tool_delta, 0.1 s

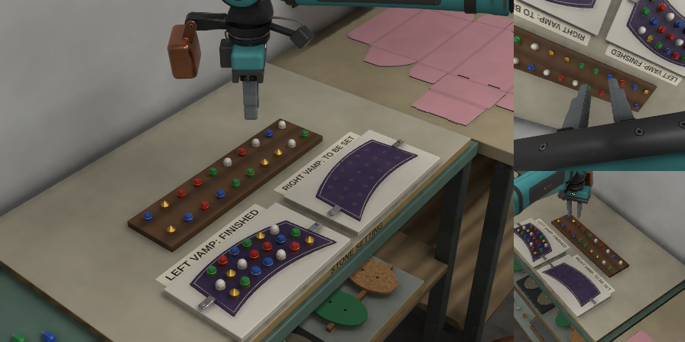R -25 642 1065, 0 100 -1, -6 0 -100, 26. Camera 1648, -2 59 81, 100 3 0

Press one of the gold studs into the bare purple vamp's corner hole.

R508453564500500447500
